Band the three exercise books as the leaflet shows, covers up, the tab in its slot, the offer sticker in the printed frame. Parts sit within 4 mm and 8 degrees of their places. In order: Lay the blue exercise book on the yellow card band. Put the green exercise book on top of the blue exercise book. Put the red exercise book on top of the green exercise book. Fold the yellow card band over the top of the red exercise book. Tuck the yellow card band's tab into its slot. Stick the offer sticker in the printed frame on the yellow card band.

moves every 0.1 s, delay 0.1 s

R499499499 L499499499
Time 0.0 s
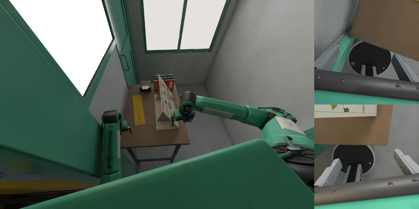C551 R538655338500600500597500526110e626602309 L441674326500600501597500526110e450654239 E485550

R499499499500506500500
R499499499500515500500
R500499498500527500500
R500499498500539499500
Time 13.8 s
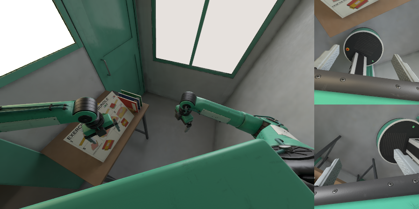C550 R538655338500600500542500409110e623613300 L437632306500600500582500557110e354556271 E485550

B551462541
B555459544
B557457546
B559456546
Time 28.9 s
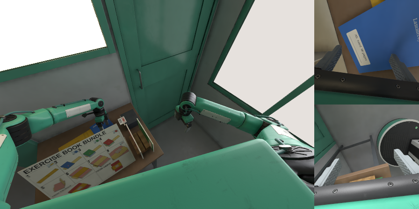C551 R538655337500600500542500409110e623612303 L404685342509593464477537590100e374585287 E485550

L509503517510484503500
L507503518510485504500
L506503519511484505500
L506503519510484505500e505498506
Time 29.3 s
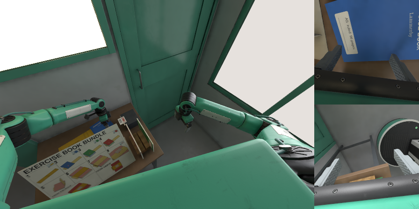C551 R538655337500600500542500409110e623612303 L407687350510597479455523586100e373586287 E485550

L505503520509484506500
L503503522509484506500
L503503521509485506500
L502502516507488505500
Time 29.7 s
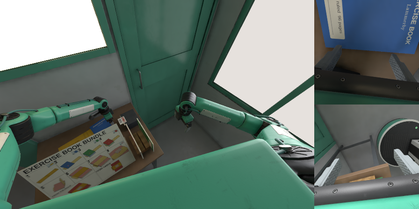C551 R538655337500600500542500409110e623612303 L409689359504600494434507575100e375585289 E485550

L502501511505492504500
L501500506503496502500
L500499502502498501500
hold
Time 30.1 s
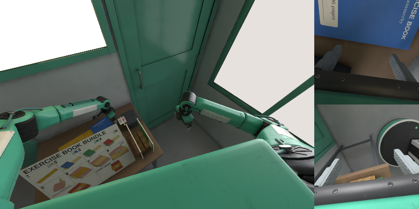C551 R538655337500600500542500409110e623612303 L410689364500600500426500568100e378585291 E485550

hold
L500504498
L500509497
L500513496500500499500
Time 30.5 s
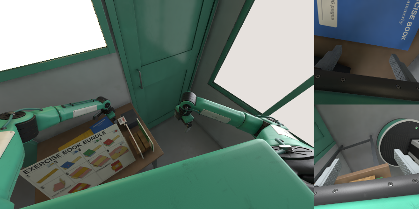C551 R538655337500600500542500409110e623612303 L410691363500600501426499567100e378585291 E485550

L499513496
L497508494
L494503493
L489500491e494497496
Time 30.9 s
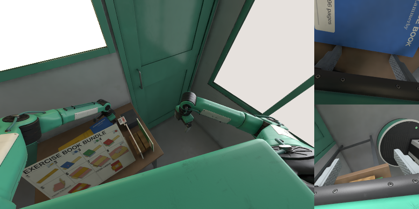C551 R538655337500600500542500409110e623612303 L409695362501600501426500567100e378589290 E485550

L486500489500501500500
L484499488
L483499488500501500500
L483499488500501500500
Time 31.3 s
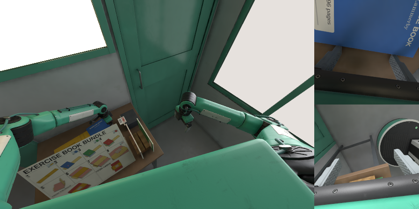C551 R538655337500600500542500409110e623612303 L403695358500600501427500568100e374587287 E485550

L485499489
L488499491500501500500
L491499493
hold
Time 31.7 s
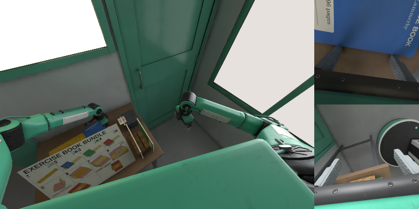C551 R538655337500600500542500409110e623612303 L397695354501600501428500569100e370587283 E485550

hold
L500499499
hold
L500498499
L500492499
L500485499500501500500
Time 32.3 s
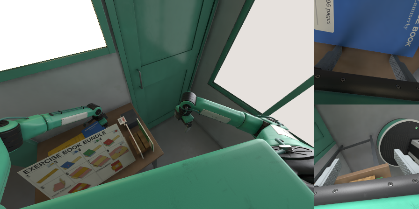C551 R538655337500600500542500409110e623612303 L397695354501600501428500569100e369586282 E485550

L498483498500505500500e496487501
L495486495500510500500e494490497
L491492491500514500500e493493495
L489497488500517500500e492497492
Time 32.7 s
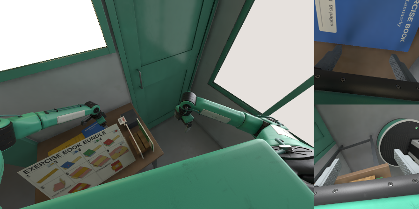C551 R538655337500600500542500409110e623612303 L396690353500600501433500574100e366582281 E485550

L487499488501519500500
L487501487501519501504
L487501487500519501500
L488500488500519500500
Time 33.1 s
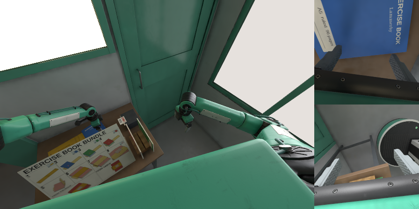C551 R538655337500600500542500409110e623612303 L391689348500600502454498589104e362581277 E485550

L487499488500519500500
L487500488501519500500
L488500487501519500500e493496492
L488500487500519500504
